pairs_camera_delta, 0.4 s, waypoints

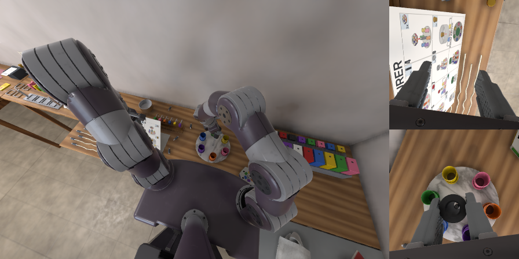R 137 2 757, 47 33 82, 24 85 -48, 33. L -309 -2 678, 0 49 87, -36 81 -46, 62. Base. Camera 919, 0 -49 -87

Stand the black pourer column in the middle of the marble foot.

R: position x=+0 y=+23 z=+44 rotation rx=+0.2 ry=-0.2 rz=+0.0 grip=-10 | L: position x=+0 y=+0 z=+0 | base forward=+0 left=+0 turn_left=+0.0
